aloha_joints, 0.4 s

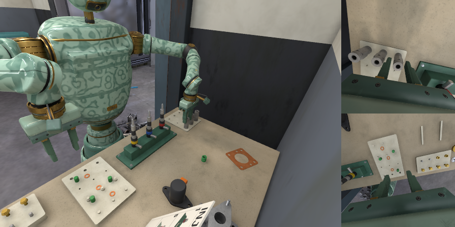R joints 114 67 -103 117 -118 108 -166, 428 -320 207, 0 0 -100, 1 -100 0, 45. L joints 90 48 -100 105 107 -90 85, 469 236 61, 0 0 -100, 0 -100 0, 36. Torso joints 305. Base. Camera 843 -406 543, -52 68 -52, 77 63 6
[1.573, 0.845, -1.750, 1.830, 1.864, -1.578, 1.486, 0.33, 1.995, 1.168, -1.797, 2.036, -2.062, 1.881, -2.894, 0.41, 0.305, 0.000, 0.000, 0.000]

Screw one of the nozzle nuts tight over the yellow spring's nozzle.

[1.545, 0.838, -1.752, 1.816, 1.830, -1.552, 1.474, 0.33, 1.995, 1.169, -1.797, 2.036, -2.062, 1.881, -2.894, 0.41, 0.305, 0.000, 0.000, 0.000]
